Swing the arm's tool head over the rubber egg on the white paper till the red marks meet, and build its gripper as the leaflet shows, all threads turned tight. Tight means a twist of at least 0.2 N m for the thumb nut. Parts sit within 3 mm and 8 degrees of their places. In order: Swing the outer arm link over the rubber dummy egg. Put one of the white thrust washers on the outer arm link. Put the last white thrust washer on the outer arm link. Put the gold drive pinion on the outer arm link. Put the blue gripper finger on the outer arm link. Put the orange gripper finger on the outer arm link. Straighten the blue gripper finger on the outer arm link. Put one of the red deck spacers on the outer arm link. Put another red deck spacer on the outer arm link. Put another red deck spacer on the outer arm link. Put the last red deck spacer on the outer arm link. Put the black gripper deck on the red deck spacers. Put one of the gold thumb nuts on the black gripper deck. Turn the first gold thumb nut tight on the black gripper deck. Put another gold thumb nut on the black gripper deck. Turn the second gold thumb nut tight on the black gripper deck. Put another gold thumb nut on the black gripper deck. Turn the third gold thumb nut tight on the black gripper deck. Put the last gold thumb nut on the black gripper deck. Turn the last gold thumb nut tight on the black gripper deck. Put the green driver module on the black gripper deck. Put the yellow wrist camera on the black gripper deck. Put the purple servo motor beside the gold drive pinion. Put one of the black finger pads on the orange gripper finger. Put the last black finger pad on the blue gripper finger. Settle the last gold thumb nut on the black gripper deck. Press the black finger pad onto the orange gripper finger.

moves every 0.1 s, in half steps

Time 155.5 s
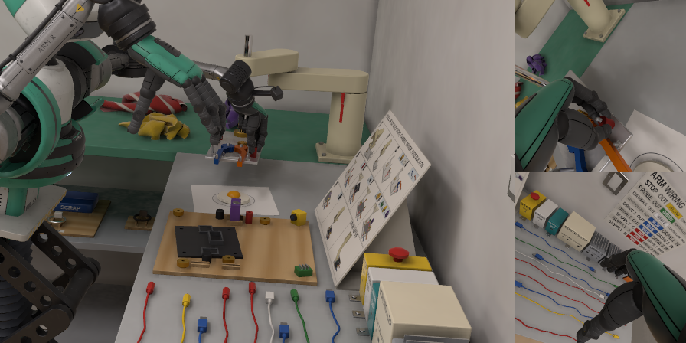C518 R481582540500600500600500494096t515488623i521606624m504606625r487607622l472604602e401595536 L513650764500600501459501409005t516465624i524444625m506445625r490457556l478458551e431605788

L499504502
hold
hold
L500500500
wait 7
Lt501484494i498509496m500507496
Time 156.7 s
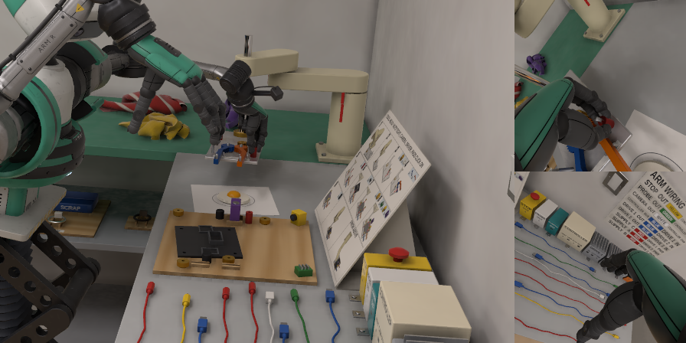C518 R481582540500600500600500494096t515488623i521606624m504606625r487607622l472604602e401595536 L513650764500600501459501409005t515465624i524444625m505445625r490457556l478458551e431605788

Lt500495499i499502499m500502499
Lt500501500i500499500m500499500
Lt500501500i500499500m500499500
Lt500502500i500498500m500498500
Lt500502500i500498500m500497500
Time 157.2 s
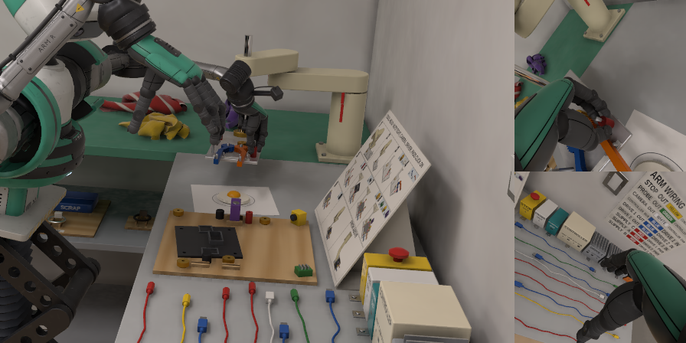C518 R481582540500600500600500494096t515488623i521606624m504606625r487607622l472604602e401595536 L513650764500600501459501409009t515467624i524442625m505444625r490457556l478458551e431605788

Lt500505500i500493500m500492500r500501502l500501501
L500498500r500503503l501502503
Lt500502500i499496500r500503505l501502506
Lm501498500r500501506l500500504
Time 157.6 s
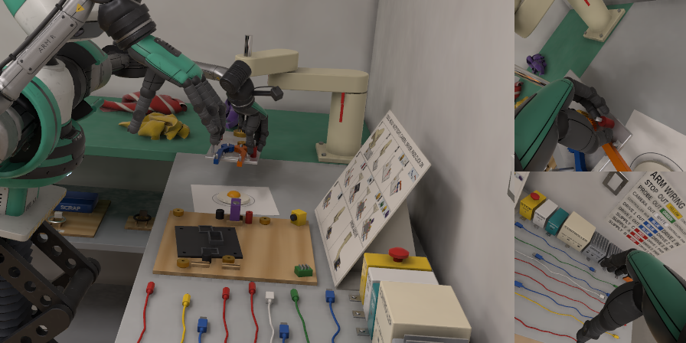C518 R481582540500600500600500494096t515488623i521606624m504606625r487607622l472604602e401595536 L513650764500600501459501409021t515472624i524436625m506436625r490460559l479460554e431605788

L500494500t500502500i500497500m501497500r500500505l500501503
L500478500t500503500i500496500m501496500r500500504l500500502
L500460500i500497500m500497500
L500446494r500500502l500500502
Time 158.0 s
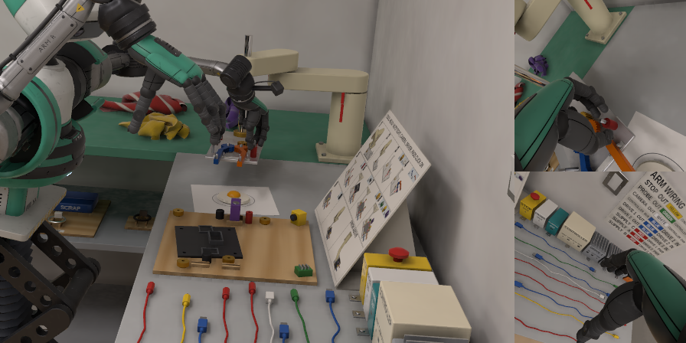C518 R481582540500600500600500494096t515488623i521606624m504606625r487607622l472604602e401595536 L513646764500600501459501409026t515474624i524432625m507432625r490460565l478460558e431604788

L500446482500498500500
L499466452499494502500
L500490423499492502500
L501506403500490500500
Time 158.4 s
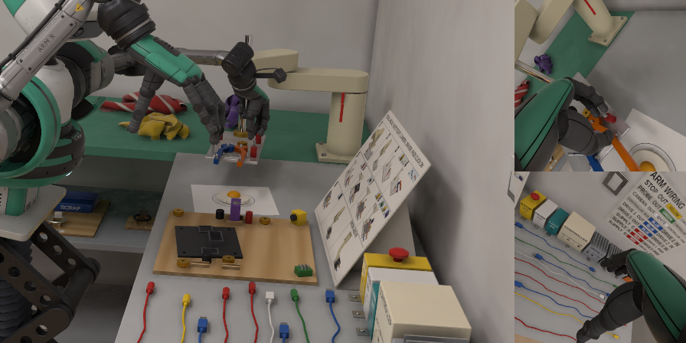C518 R481581540500600500600500494096t515488623i521606624m504606625r487607622l472604602e401595536 L513638755500600500462500407027t515474624i524432625m506432625r490460566l478460559e438603785

L500514392500490500500e571480458
L499522391499488502500e571464451
L498524395499488502500e571462442
L496534397499490502500e568478439
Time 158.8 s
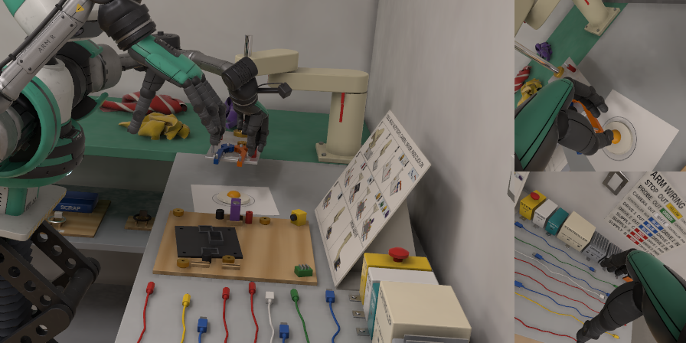C518 R481582540500600500600500493096t515488623i521606624m504606625r487607622l472604602e401595536 L513643732500600500470500405027t515474624i524432625m506432625r490460566l478460559e453598775

L499536397500492500500e564474431
L499544399499492502500e561472423
L500542402499490502500e553464419
L496548410499490502500e547466414
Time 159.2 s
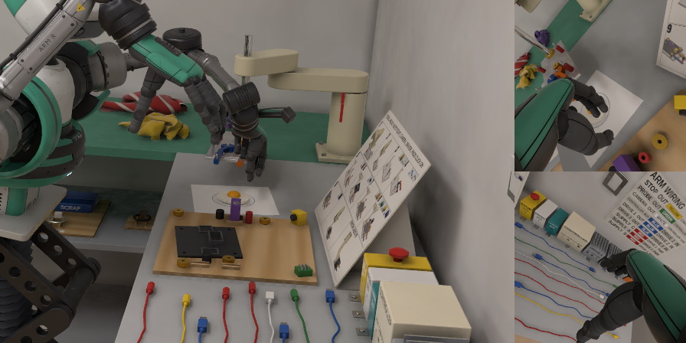C518 R481582540500600500600500494096t515488623i521606624m504606625r487607622l472604602e401595536 L513652710499600500477500403027t515474624i524432625m506432625r490460566l478460559e466592758

L498544422500492500500e535468422
L499540449e522476440
L498536475e512492468
L499520492497500500500e505506491
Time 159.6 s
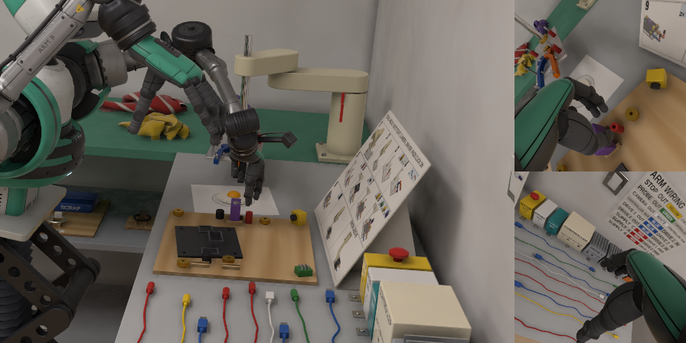C518 R481582540500600500600500494096t515488623i521606624m504606625r487607622l472604602e401595536 L512660698499600500480500402027t515474624i524432625m506432625r490460566l478460559e472587745

Le500504503
hold
hold
hold
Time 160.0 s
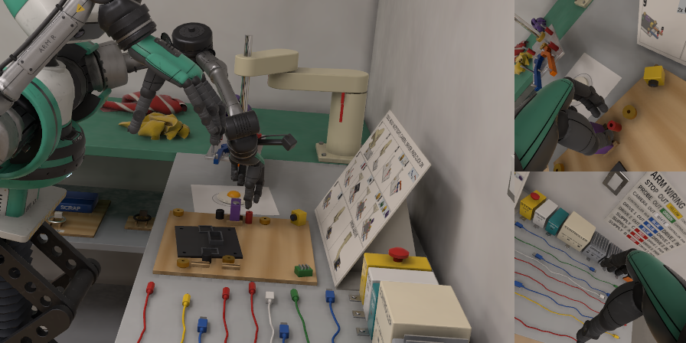C518 R481582540500600500600500494096t515488623i521606624m504606625r487607622l472604602e401595536 L513661698499600499480499402027t515474624i524432625m506432625r490460566l478460559e472588745

L497502500
L497516500
L500528500501500498500
L500532500
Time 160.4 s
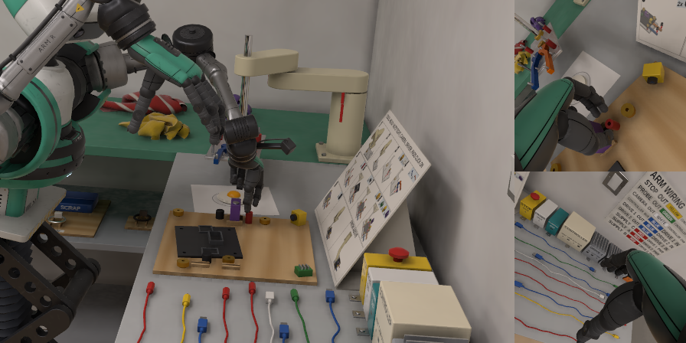C518 R481581540500600500600500494096t515488623i521606624m504606625r487607622l472604602e401595536 L512664698500600500480500402027t515474624i524432625m506432625r490460566l478460559e473589745

L500528500
L500518500
hold
hold
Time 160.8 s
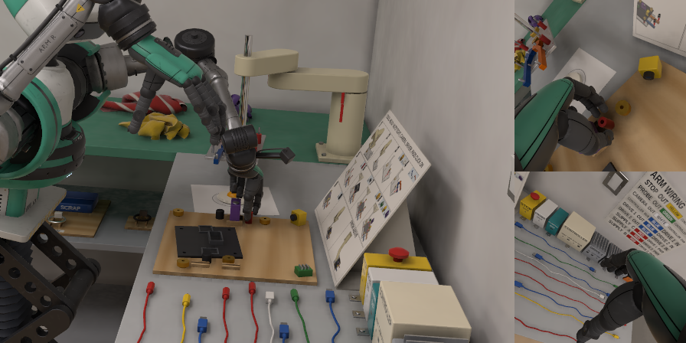C518 R481582540500600500600500494096t515488623i521606624m504606625r487607622l472604602e401595536 L512668698500600500480500402027t515474624i524432625m506432625r490460566l478460559e473591744

Lt500497500i500503500m500503500
Lt500495500i500505500m500505500
Lt500495500i500505500
Lt500495500i500505500m500505500
Lt500496500i500505500m500505500
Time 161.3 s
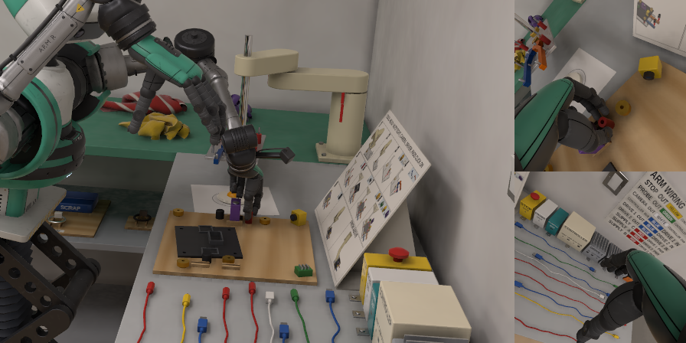C518 R481582540500600500600500494096t515488623i521606624m504606625r487607622l472604602e401595536 L512668698500600500480500402017t515469624i524438625m506437625r490460566l478460559e473591744

Lt500496500i500505500m500505500
Lt500496500i500505500m500505500
Lt499500500i500506500m500505500
Lt500498499i500502499m500501499
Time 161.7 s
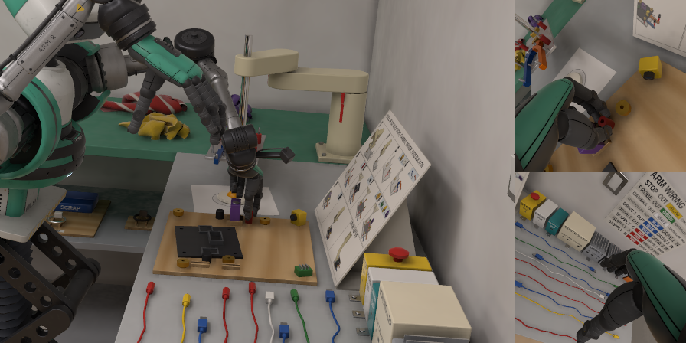C518 R481582540500600500600500494096t515488623i521606624m504606625r487607622l472604602e401595536 L512668698500600500480500402010t515467625i524442626m506442626r490460566l478460559e473591744

Lt501488496i499504498m500503498r500500499
Lt502478492i498507497m499506496r500500497l501500498
Lt503474490i498510496m499510495
Lt502478491i497512495r500500497l501499497
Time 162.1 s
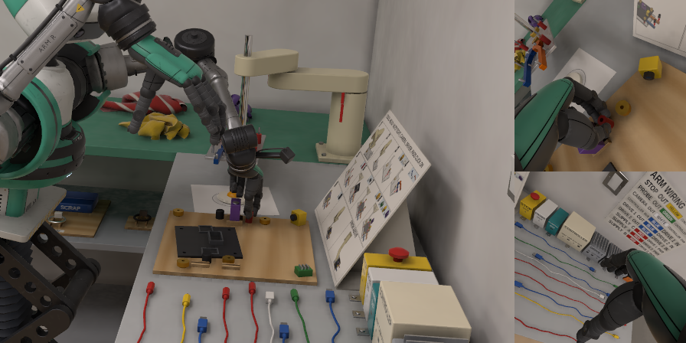C518 R481582540500600500600500494096t515488623i521606624m504606625r487607622l472604602e401595536 L512668698500600500480500402005t516463623i524442626m506443625r490460564l479460558e473591744

L500496500t501480492i497513495m500511495r500500497
L499476502l501500498
L498452506500502500500r500500497l500500498
L493434520500506500500
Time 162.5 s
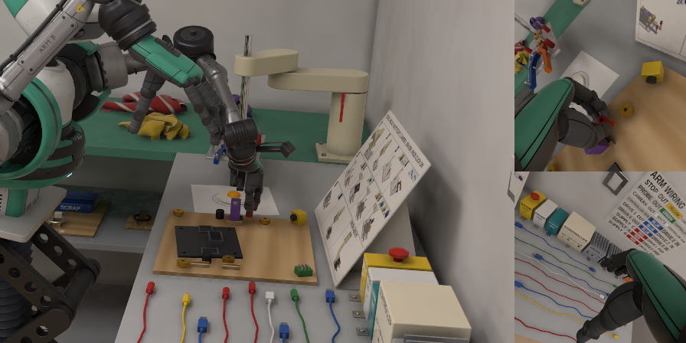C518 R481582540500600500600500494096t515488623i521606624m504606625r487607622l472604602e401595536 L512663698500600500480500402005t516463624i524443625m506443625r490460561l479460555e472589745

L485428539500508500500r500500497l500500498e466452542
L476434561500510500500e452446559
L472442576502512501500r500499498l500499498e442460574
L469448582502514501500e434480583
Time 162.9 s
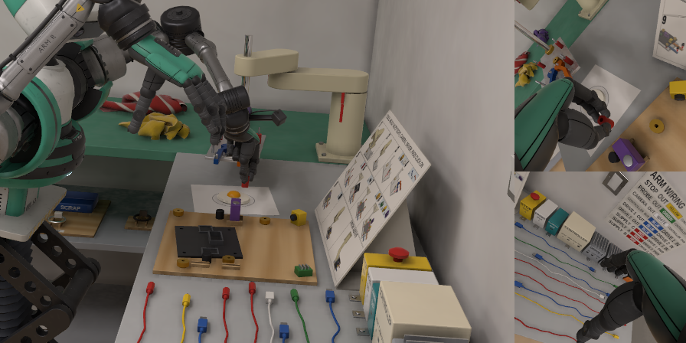C518 R481581540500600500600500494096t515488623i521606624m504606625r487607622l472604602e401595536 L508649710500600500472500404005t516463624i524443625m506443625r490460558l479460553e463579758

L470450585502514501500e427494585
L470452587500514500500t500480492r499499499l500499499
L469456589500514500500
L466460589502514501500
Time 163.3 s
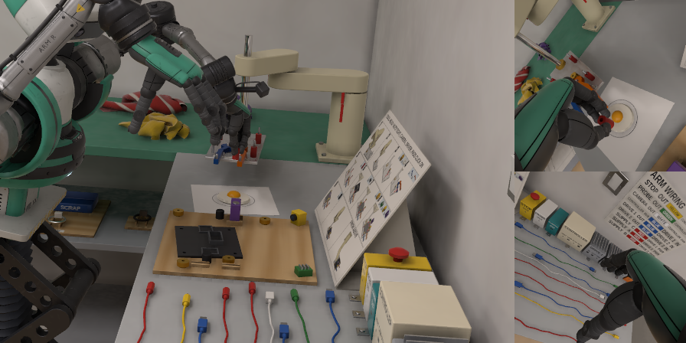C518 R481582540500600500600500494096t515488623i521606624m504606625r487607622l472604602e401595536 L501639729501600499462500407005t516463624i524443625m506443625r490458557l478458551e445581776

L466464589502514501500r500499499
L467468590502514501500
L467472593503514500500
L467476593503514500500
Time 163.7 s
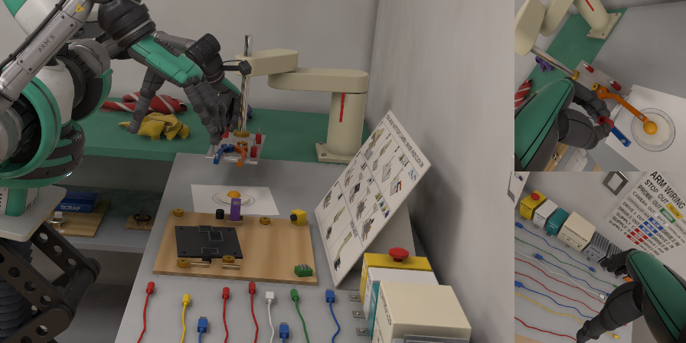C518 R481582540500600500600500494096t515488623i521606624m504606625r487607622l472604602e401595536 L494633748500600500452500412005t516463624i524443625m506443625r490458556l478458551e425594789

L467484590502514501500
L473500574502512501500
L479518556503508500500
L488530532503504500500e457530500
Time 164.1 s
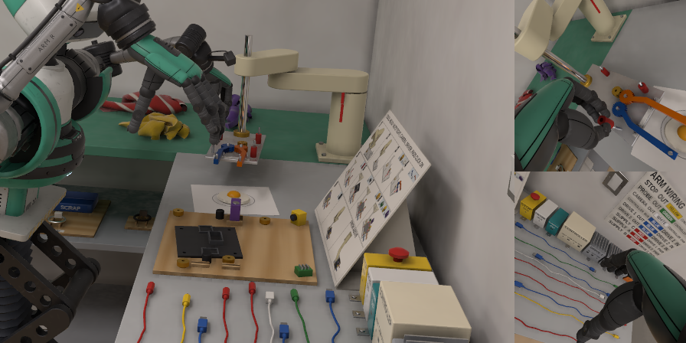C518 R481581540500600500600500494096t515488623i521606624m504606625r487607622l472604602e401595536 L488632764500600500445500417005t516463624i524443625m506443625r490458556l478458551e409611792

L495532515500502500500
L497522503
hold
hold
